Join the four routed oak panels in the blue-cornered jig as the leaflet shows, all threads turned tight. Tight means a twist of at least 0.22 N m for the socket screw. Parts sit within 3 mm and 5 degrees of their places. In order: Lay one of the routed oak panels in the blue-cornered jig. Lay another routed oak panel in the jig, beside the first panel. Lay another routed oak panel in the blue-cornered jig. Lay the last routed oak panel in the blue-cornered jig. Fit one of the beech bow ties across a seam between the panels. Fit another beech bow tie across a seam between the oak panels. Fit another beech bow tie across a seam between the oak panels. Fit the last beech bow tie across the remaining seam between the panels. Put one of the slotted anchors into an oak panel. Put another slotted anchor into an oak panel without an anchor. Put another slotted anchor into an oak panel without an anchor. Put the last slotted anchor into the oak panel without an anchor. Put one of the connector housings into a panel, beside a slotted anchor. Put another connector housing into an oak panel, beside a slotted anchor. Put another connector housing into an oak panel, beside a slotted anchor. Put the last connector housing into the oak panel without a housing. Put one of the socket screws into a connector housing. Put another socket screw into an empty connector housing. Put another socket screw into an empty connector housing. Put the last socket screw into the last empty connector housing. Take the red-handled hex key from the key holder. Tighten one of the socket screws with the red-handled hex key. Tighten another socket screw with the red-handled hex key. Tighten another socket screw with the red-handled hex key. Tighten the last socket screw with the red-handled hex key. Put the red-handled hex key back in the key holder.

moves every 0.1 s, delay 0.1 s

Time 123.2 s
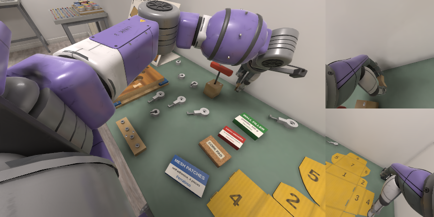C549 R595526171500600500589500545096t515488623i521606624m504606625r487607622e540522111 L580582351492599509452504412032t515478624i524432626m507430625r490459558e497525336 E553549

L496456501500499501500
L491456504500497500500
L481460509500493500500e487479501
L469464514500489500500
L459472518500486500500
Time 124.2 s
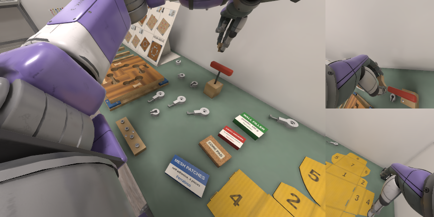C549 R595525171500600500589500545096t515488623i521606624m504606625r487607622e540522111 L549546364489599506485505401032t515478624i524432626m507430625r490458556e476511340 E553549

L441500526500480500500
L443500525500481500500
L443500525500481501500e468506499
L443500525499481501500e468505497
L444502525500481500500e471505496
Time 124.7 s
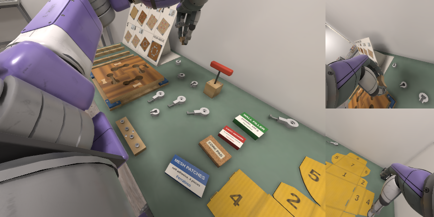C549 R595525171500600500589500545096t515488623i521606624m504606625r487607622e540522111 L517546378487599501522504402032t515478624i524432626m507430625r490458556e456515341 E553549

L444505525500482501500
L448511523500483501500
L456518519500485500500
L464527515500488500500
L472533512500491501500
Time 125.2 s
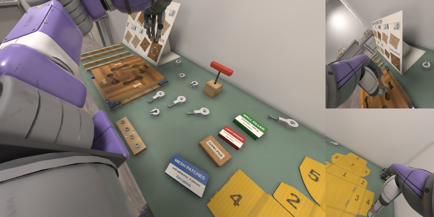C549 R595525171500600500589500545096t515488623i521606624m504606625r487607622e540522111 L489551390488599496552503415032t515478624i524432626m507430625r490458556e441520339 E553549

L481535508500494501500
L488537506501496500500
L494535503
L496533501500499500500
L499526501
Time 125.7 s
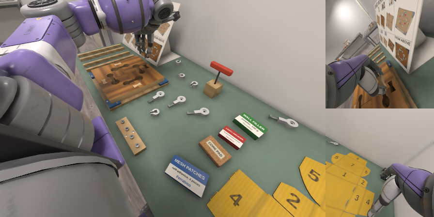C549 R595525171500600500589500545096t515488623i521606624m504606625r487607622e540522111 L479570395488599496561504421032t515478624i524432626m507430625r490458556e436526337 E553549

L500520500
L500511500
hold
hold
hold
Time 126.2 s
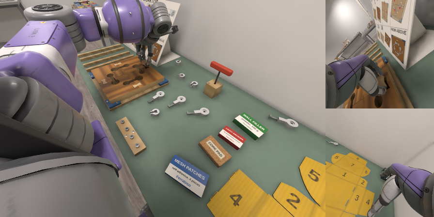C549 R595525171500600500589500545096t515488623i521606624m504606625r487607622e540522111 L478579395488599495562504421032t515478624i524432626m507430625r490458556e436528337 E553549

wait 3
L501503500
L502505501
L502506501
L501505500
L500505500
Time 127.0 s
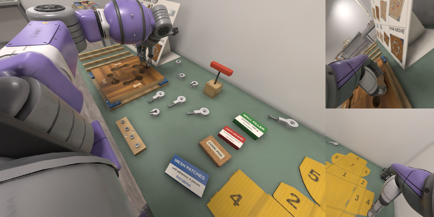C549 R595525171500600500589500545096t515488623i521606624m504606625r487607622e540522111 L479581395488599495561504421032t515478624i524432626m507430625r490458556e436528338 E553549

L500504500
L500503500500499500500
hold
hold
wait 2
L500500500t501494499i500504499m499502500
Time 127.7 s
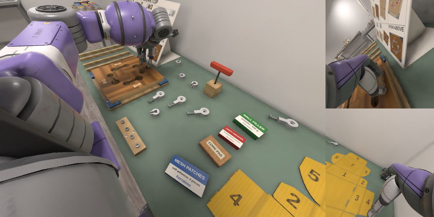C549 R595525171500600500589500545096t515488623i521606624m504606625r487607622e540522111 L479582395488599495562504422032t514478624i524432626m507430625r490458556e437529338 E553549

L500499500t499500500i500501500m500501500
Lt500501500i500499500m500499500
Lt500501500i500498500m500498500
Lt500502500i500498500m500497500
Lt500503500i500497500m500497500
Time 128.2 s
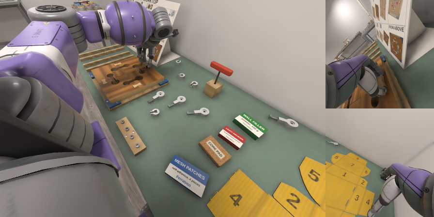C549 R595525171500600500589500545096t515488623i521606624m504606625r487607622e540522111 L479582395488599495562504422036t514480624i524430626m506428625r490458556e437529338 E553549

L500499500t500508500i500490500m500492500r500501504
L500497500t501506500i500490499r500501505
L500492500r500502506
L502486499500501500500r500501505e499495501
L512486494500506499500r500500504e501494501
